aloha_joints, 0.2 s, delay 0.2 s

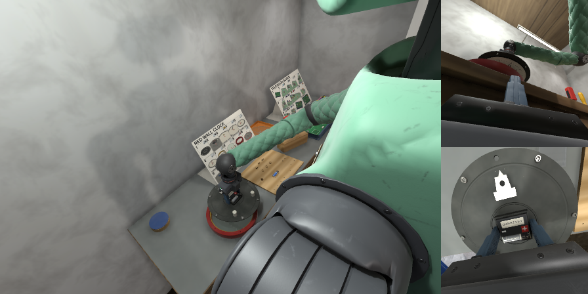R joints 46 43 -79 121 52 -89 75, 545 -103 112, 0 0 -100, 1 -100 0, 63. L joints 2 7 -66 60 26 105 141, 378 -93 -36, 46 -13 88, -27 -96 0, 0. Torso joints 895. Base. Camera 68 314 888, 61 -52 -60, -72 -67 -16
[0.029, 0.122, -1.160, 1.049, 0.456, 1.826, 2.458, 0.00, 0.796, 0.746, -1.375, 2.114, 0.907, -1.549, 1.310, 0.57, 0.895, 0.000, 0.000, 0.000]

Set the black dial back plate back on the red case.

[0.029, 0.120, -1.161, 1.046, 0.455, 1.826, 2.457, 0.00, 0.766, 0.682, -1.404, 2.052, 0.853, -1.524, 1.325, 0.48, 0.896, 0.000, 0.000, 0.000]
